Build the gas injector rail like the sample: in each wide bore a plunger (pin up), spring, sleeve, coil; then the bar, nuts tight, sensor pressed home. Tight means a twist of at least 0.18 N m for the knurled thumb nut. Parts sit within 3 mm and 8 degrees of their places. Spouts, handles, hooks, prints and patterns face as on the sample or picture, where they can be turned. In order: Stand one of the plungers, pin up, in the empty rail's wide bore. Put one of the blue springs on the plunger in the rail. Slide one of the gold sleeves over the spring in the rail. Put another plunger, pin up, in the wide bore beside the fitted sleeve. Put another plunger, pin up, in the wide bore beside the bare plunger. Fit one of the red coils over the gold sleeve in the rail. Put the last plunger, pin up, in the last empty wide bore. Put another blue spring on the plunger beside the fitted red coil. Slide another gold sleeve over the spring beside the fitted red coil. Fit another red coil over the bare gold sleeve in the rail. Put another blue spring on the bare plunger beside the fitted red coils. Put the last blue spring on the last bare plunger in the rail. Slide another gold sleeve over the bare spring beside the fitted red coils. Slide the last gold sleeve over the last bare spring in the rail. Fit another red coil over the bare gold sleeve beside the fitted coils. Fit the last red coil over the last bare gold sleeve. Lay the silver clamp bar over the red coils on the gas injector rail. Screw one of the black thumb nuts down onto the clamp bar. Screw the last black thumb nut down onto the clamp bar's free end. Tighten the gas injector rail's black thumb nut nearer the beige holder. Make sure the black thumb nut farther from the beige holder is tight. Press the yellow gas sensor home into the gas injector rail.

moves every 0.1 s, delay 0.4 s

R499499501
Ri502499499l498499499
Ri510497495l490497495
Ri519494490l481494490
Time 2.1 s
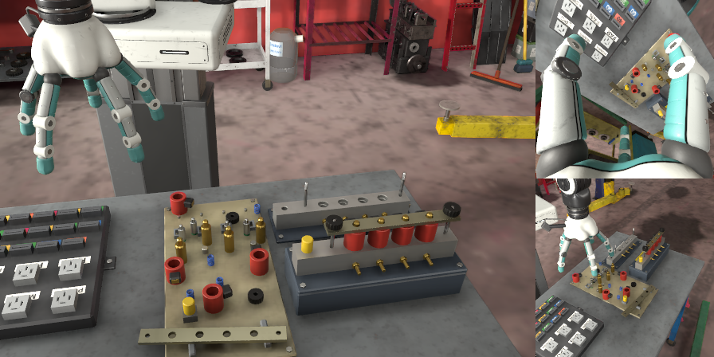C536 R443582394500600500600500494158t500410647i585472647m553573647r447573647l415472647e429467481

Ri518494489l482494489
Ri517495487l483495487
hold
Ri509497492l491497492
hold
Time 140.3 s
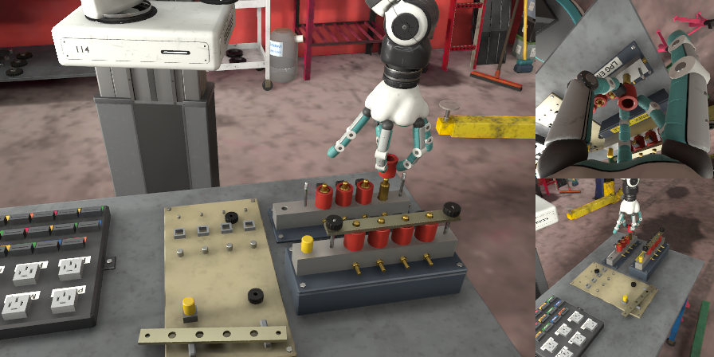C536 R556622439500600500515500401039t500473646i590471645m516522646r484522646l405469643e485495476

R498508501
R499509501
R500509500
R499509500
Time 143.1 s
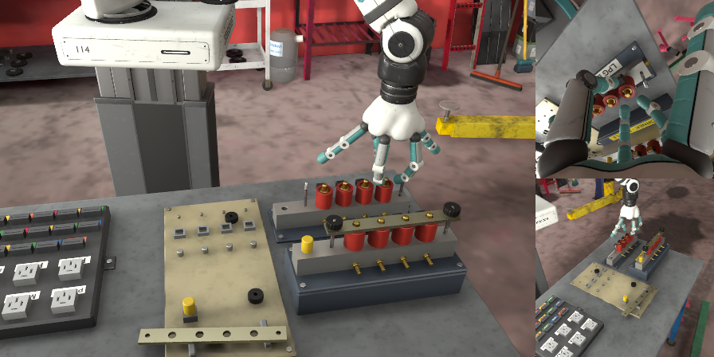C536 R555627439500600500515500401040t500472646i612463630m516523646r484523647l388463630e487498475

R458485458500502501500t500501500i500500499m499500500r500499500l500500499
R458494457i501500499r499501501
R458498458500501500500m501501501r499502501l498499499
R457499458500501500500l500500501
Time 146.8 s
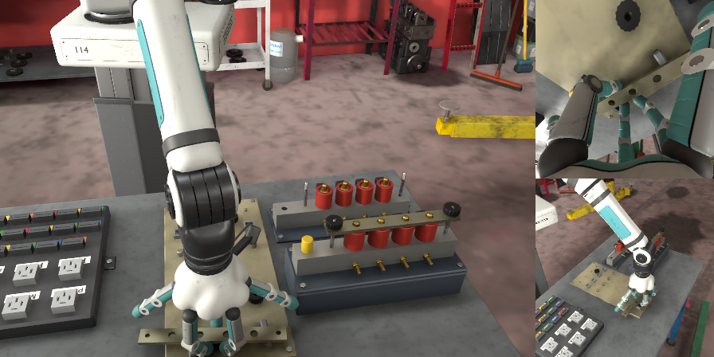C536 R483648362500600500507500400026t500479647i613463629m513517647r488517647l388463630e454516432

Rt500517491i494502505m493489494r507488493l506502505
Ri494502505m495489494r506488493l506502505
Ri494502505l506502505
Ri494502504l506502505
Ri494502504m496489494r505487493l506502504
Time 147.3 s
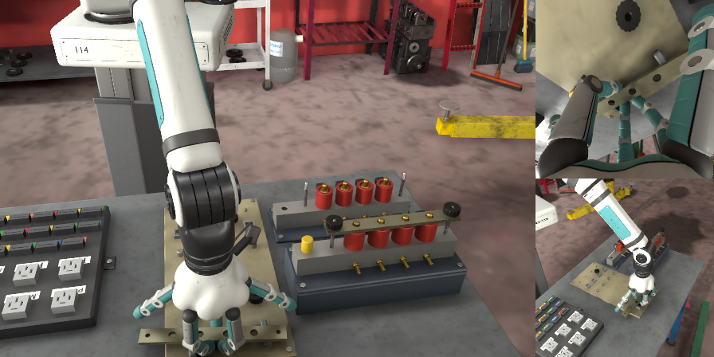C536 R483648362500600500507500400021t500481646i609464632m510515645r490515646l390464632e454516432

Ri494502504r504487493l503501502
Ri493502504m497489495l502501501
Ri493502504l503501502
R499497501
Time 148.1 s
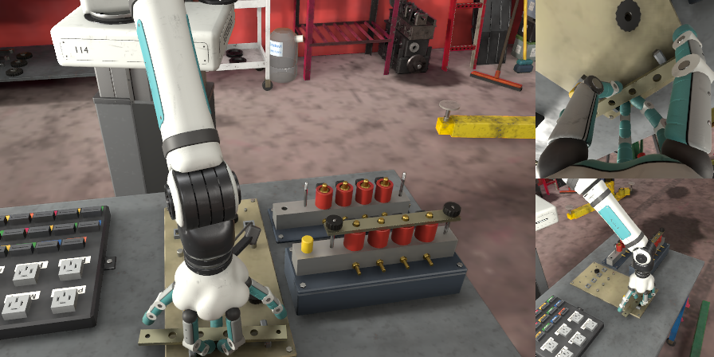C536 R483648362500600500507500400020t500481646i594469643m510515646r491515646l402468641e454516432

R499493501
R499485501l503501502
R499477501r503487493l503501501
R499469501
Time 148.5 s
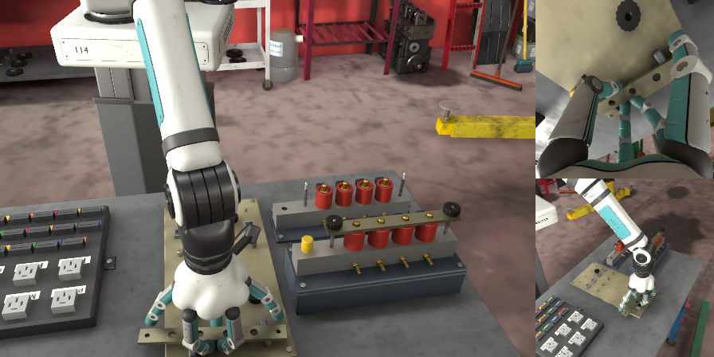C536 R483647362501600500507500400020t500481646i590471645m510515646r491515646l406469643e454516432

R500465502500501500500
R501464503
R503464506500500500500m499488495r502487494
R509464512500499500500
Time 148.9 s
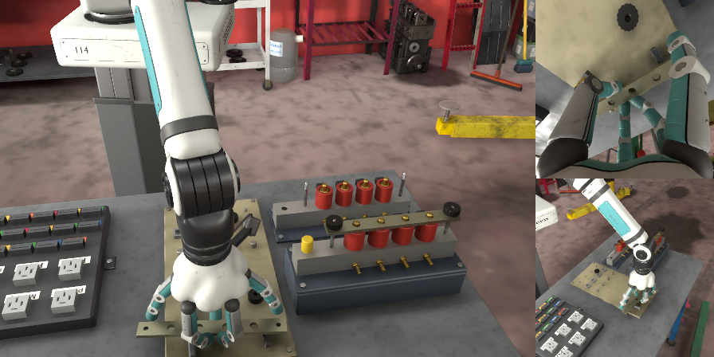C536 R483642362501600500507500400020t500480646i589471645m510514646r490514646l409470645e454513434

R515465520
R521465527500499500500
R525466532500498500500r501486493
R527470534
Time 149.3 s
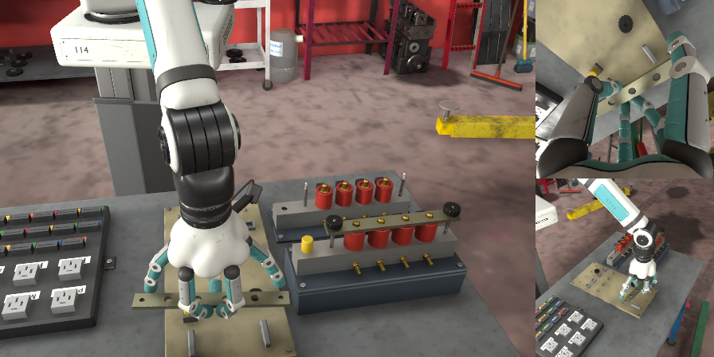C536 R484628363501600500506500400020t500480646i589471645m510514646r490514646l411471645e452504439

R527477534501498500500
R527486534
R527493534500499500500t500517490m500488495
R526497534500498500500
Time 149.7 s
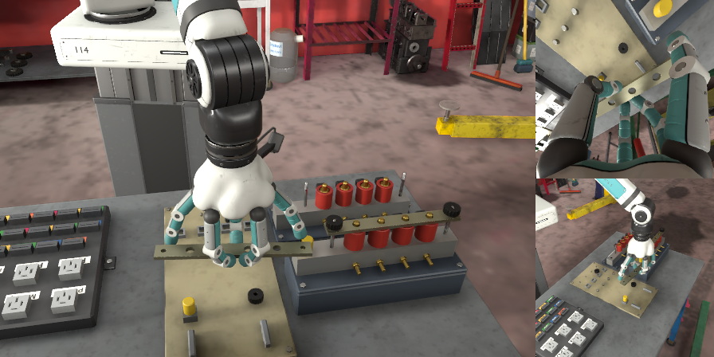C536 R492614373501600500508499400020t500480646i589471645m510514646r490514646l411471645e454492449

R526498534
R527499534500498499500
R527499534
R527498534501499500500m500488495r500487494
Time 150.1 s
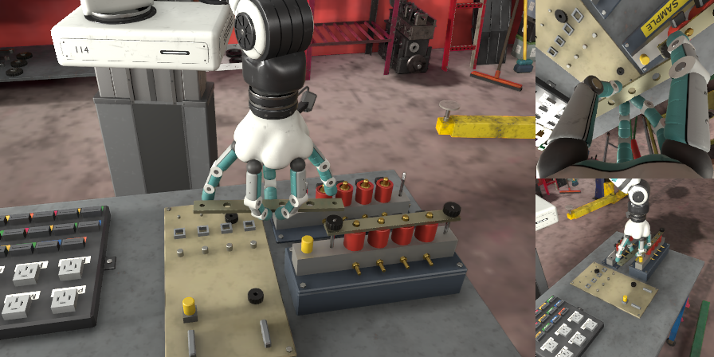C536 R504607388500600500510500401020t500480646i589471645m510514646r490514646l411471645e457486458

R527498533501498500500
R526500533
R526502534500498499500
R527508535
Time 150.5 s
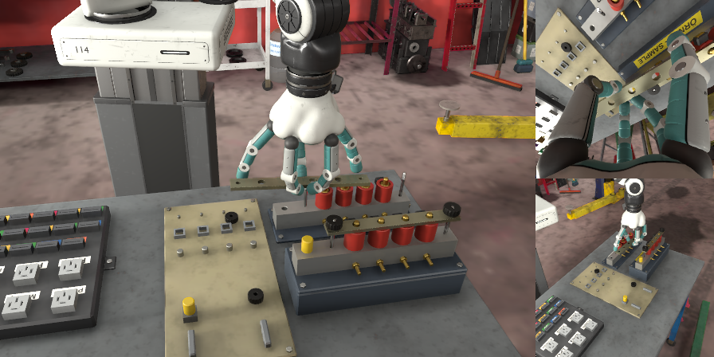C536 R516607402500600499513499401020t500480646i589471645m510514646r490514646l411471645e461484465

R527515534500499500500
R526524532500498500500
R524529530
R518528525t500518489m501488495r500487494
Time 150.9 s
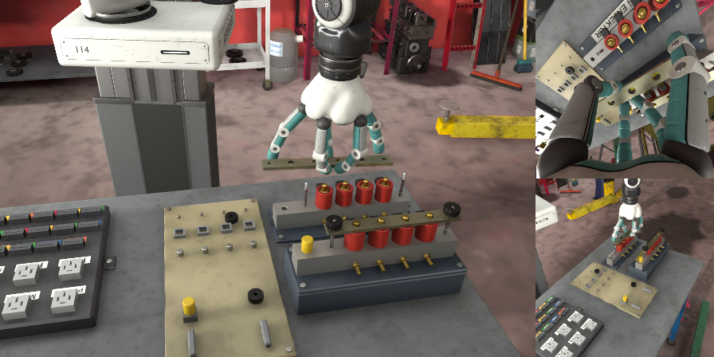C536 R528608416500600500515500401021t500480646i589471645m510514646r490513646l411471645e466483470

R511523517
R505514508500499499500
R501506503
R499501501
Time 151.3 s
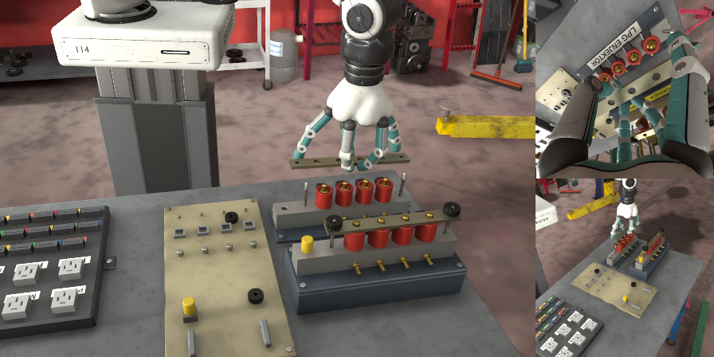C536 R539618430500600500518500402021t500480646i589471645m510514646r490513646l411471645e475488473

hold
Rm502488496r499487495
hold
hold
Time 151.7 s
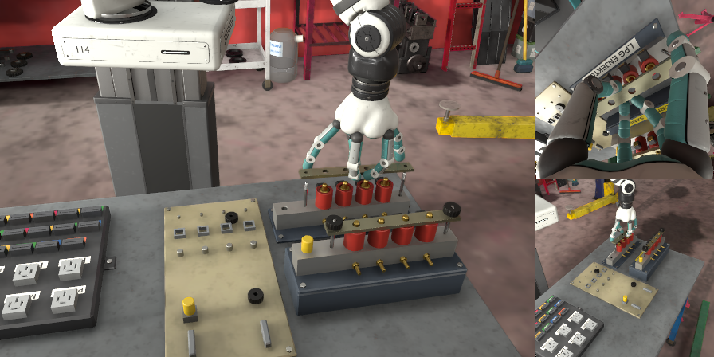C536 R543625434501600500518500402021t500480646i589471645m511514646r490514646l411471645e479491473

R500500500501500499500
R500502500502499499500
R500502500501499499500
R500501500501499499500
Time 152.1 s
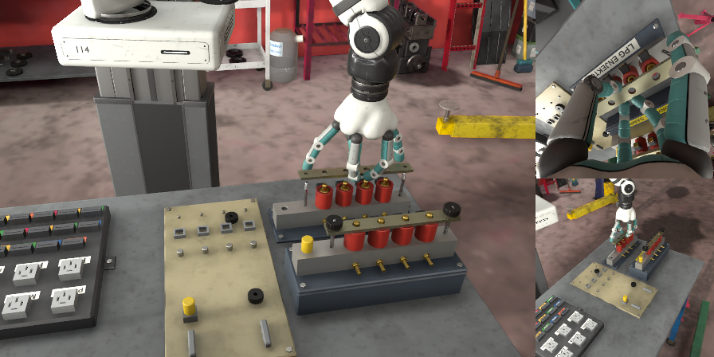C536 R543626434501600500518500402021t500480646i589471645m511514646r489514646l411471645e479492473

hold
hold
hold
R498498501499501499500
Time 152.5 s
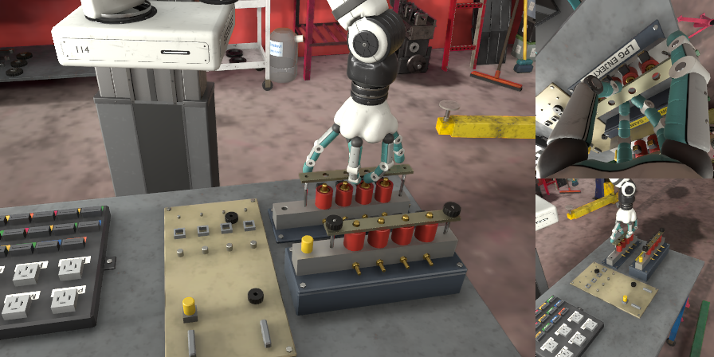C536 R543627434502600502519501402021t500480646i589471645m511514646r489514646l411471645e480492472

R498498502
hold
R499498501499500500500
hold
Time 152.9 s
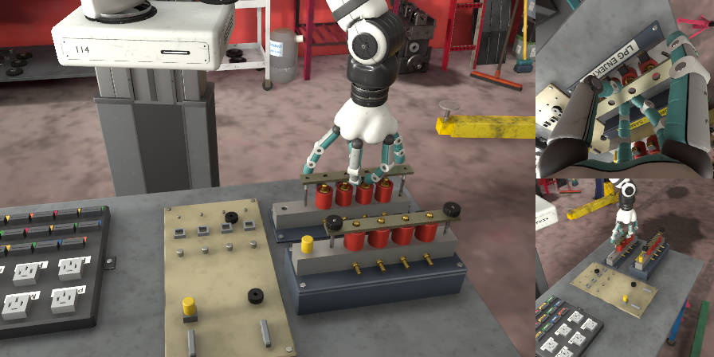C536 R543627434502600502520502402021t500480646i589471645m511514646r489514646l411471645e480493472

R499498501
hold
hold
R499500501
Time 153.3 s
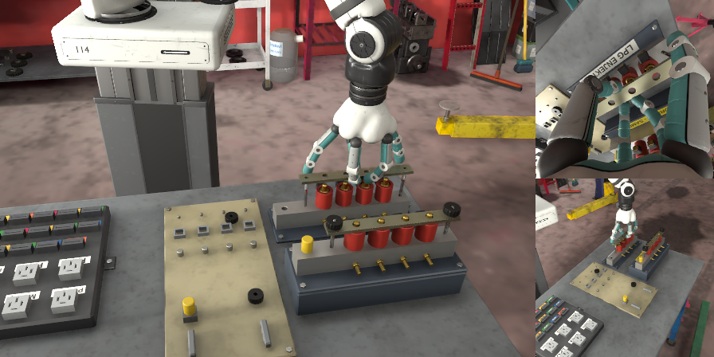C536 R543627434503600501519501402021t500480646i589471645m511514646r489514646l411471645e479492472

R499503501500500499500
R499505501
R499506501
R499506501
R499506501t500514492m501491496r502492496
R499504501t500505498m500497499r499496499
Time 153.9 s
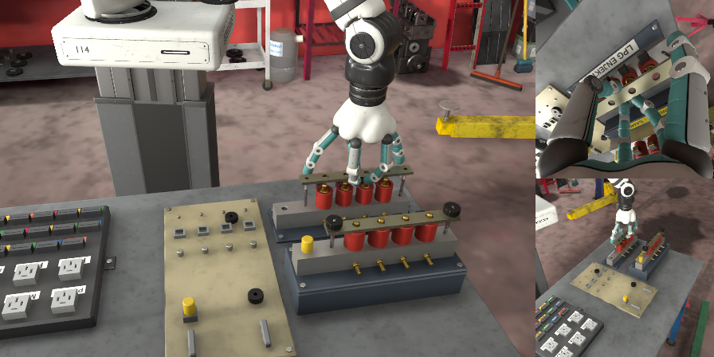C536 R543627434503600501519500402021t500480646i589471645m511514646r489514646l411471645e480492472

R499502501t500499500m501500500r499500500
Rm501500500r499500500
Rt500500499m501501500r499501500
Rt500500499m502501500
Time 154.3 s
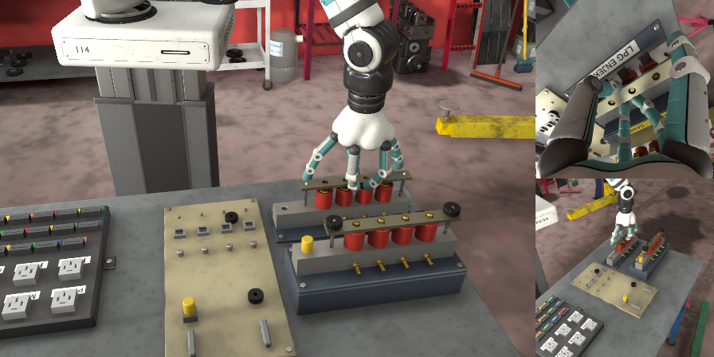C536 R543631434504600501519500402021t500480646i589471645m511514646r490514646l411471645e481494472

Rt500497499i502500499m503503500r497503499l498500499
Rt500494500i509497495m505507500r496506499l491497495
Rt500495500i513496492m505508500r496505500l487496493
Rt500498501i513496492m502504501l483495490
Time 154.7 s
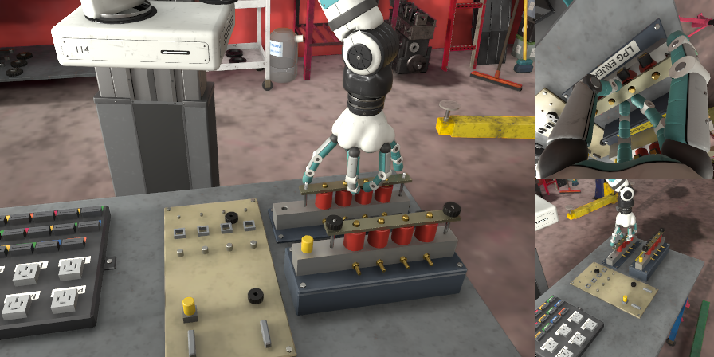C536 R543632434504600501519500402024t500478647i589471645m511515646r489515647l411471645e481494471

R499500500i513496491l489496492
Ri510497492l491497492
Ri508498493l494498495
Rl495498496
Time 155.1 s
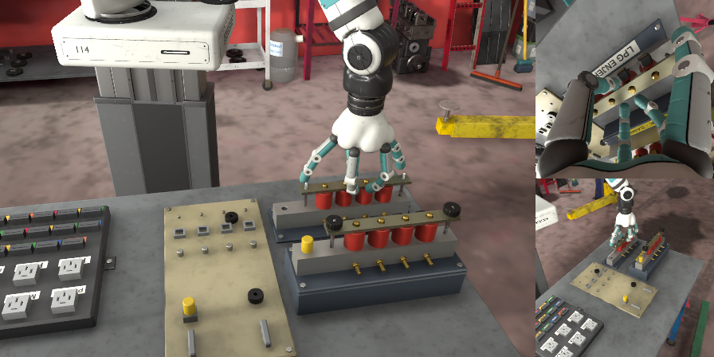C536 R543632434504600501519500402036t500473646i596469641m515521646r485520646l404469641e481494471

hold
R499497501i502499499
R499495501
R499488501t500503500m498497500r502498500
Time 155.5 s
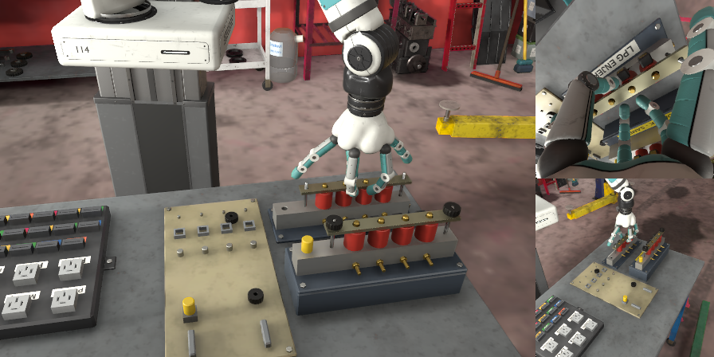C536 R543632434504600501519500402038t500473647i609464632m516522647r484521646l390464631e481495471

R498478501500499500500t500505498i498500501m497496498r502498499
R495467497500496500500t500501500i499500500m499499500r501500500
R489460490500491500500t500502499m498498499r501499499
R481460480500482501500t500507497i498501502m496494497r504495497l502501502
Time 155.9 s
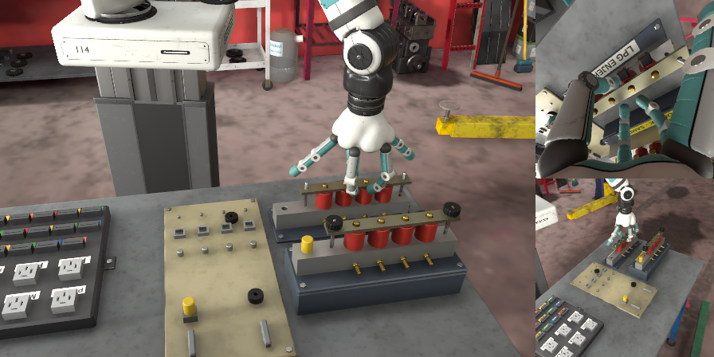C536 R543631434504600501519500402038t500473647i613463629m516522647r484521646l388463630e481494471

R471464469500473501500t500500501i501500500m500499500r499500500l499500499
R464473461499466501500t500504499i500500501m498497499r502497499l501500500
R461484458499463501500t500496502i501500499m502503502r498502502l498500498
R460494457499462501500l497499497
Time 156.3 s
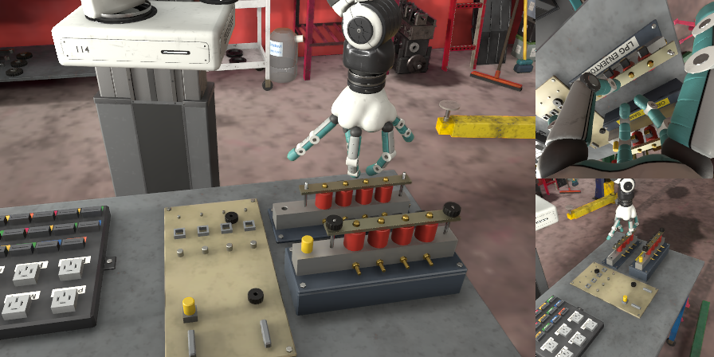C536 R541619432504600501525500403032t500476646i612463629m514519646r486520646l388463630e475488474

R460501457499462501500i501500499l496499496
R460510457499461501500i502499498
R460521458499461501500l497499497
R461531459498463500500i503499497
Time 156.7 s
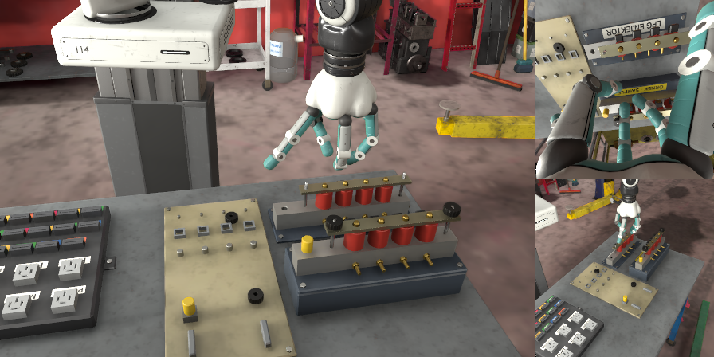C536 R527608417502600502566500425025t500480645i612463630m512516645r487517645l391464632e465483470

R462538461498465500500i503499497
R469541468498471500500
R479542479499479500500
R488539490499488500500
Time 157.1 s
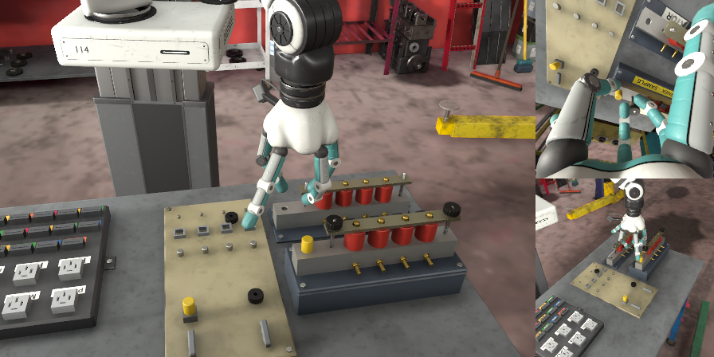C536 R511612397500600502596500473031t500476647i610464632m514519647r486519646l390464632e461486460

R495534497
R498525501
R500514501499500500500
R500505501
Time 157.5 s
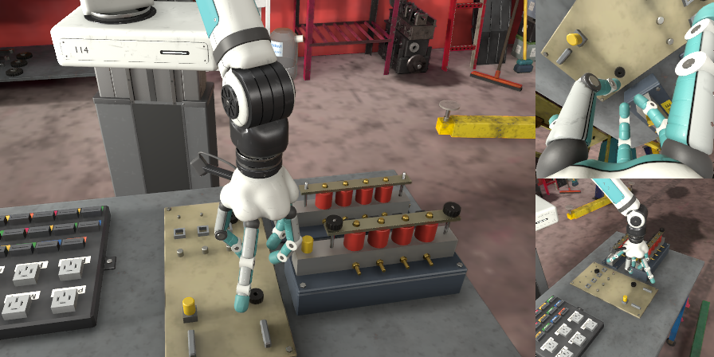C536 R498629383500600501599499515031t500476647i611464631m514519647r486519646l389464631e459497447

hold
hold
R499499501
hold
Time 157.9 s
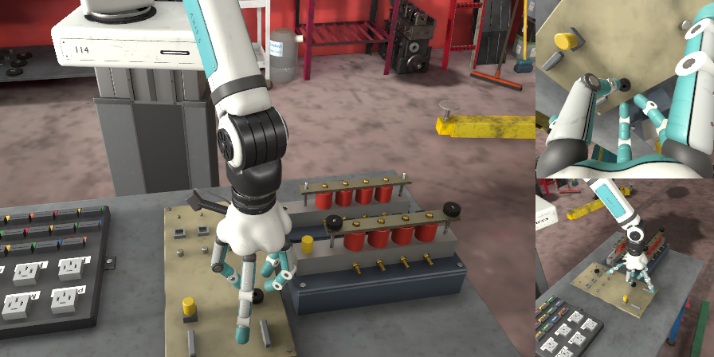C536 R497641382500600501598500519031t500476647i611464631m514519647r486519646l389464631e461504443

R499502501
R499507501
R499510501
R499510500
R499509501
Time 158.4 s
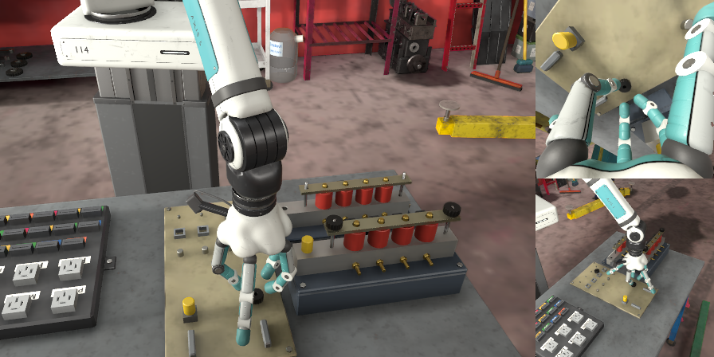C536 R497642382500600500598500519031t500476647i611464631m514519647r486519646l389464631e461504443

R499508501
R499505501t500504500m498497500r502498500l499499498
R499503501t500505500m497496500r503497500
R499502501t500505500m497496500r503496500
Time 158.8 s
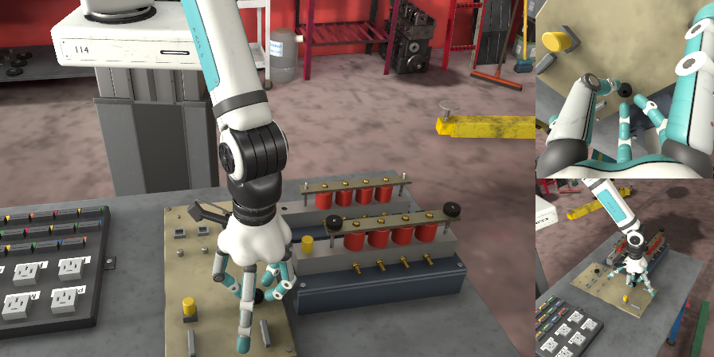C536 R497645382500600500598500519031t500476647i611464631m514519647r486519646l389464631e462507441

Rt500505500m497496500r503496500l497499497
R499499501t500501500m499500500r503496500
Rt500503498i502500498m498498498r501499499
Rt500506496i500501500m496495496r502497497l498500498
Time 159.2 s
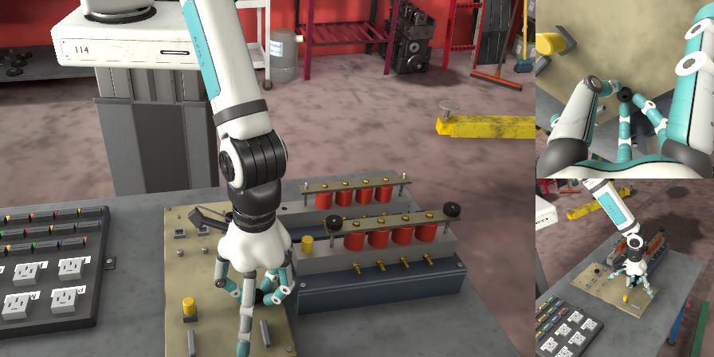C536 R497649382500600500598500519025t500480647i611464631m512516647r488517646l391464632e463509440

R499498501t500507496i496501503m496494497r503496497l502501502
R499495501i495501505l504502504
R499488501i495501504l505502504
R499478501i496501503r503495497l505502504
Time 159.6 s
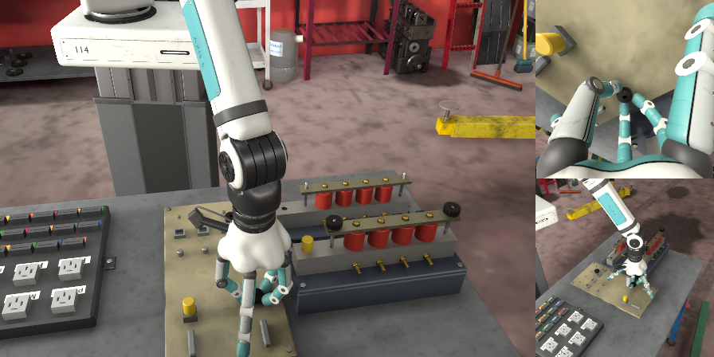C536 R497649382500600500598500519022t500481647i611464631m511516647r489516647l391464632e463509440

R500468502499499501500i496501503l504501503
R500461504499497501500l504501503
R503458510500490500500t500507497m496494497
R507457518501479500500i499501501
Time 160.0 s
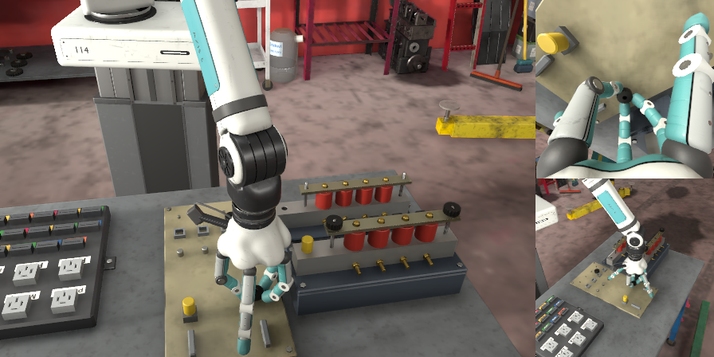C536 R497646382500600500598500519021t500482646i604466637m511515647r489516646l396466637e462508441

R512457528501468500500t500508496m496494496r504495497
R516457536500459500500t500509496m496493496r505495497
R518458540500453500500
R518460541500451500500
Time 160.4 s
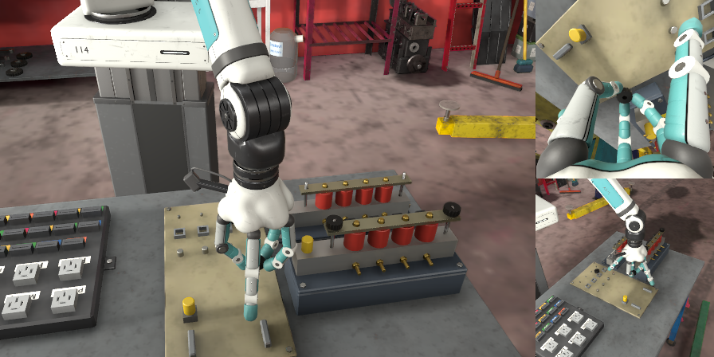C536 R498630385500600500596500529021t500482646i601467639m511515647r489515646l400467640e460498447

R518468541501451500500r504494497
R518478541501451501500
R518492541501451501500
R518507541500451500500
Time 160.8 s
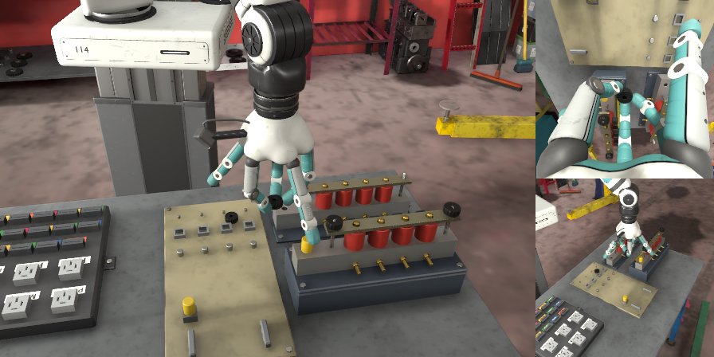C536 R504614398500600499567501574021t500482647i600468640m511515647r489515646l400468640e458484461

R517521538500454500500
R514532534501460500500
R510535525501470500500
R505532515500482499500
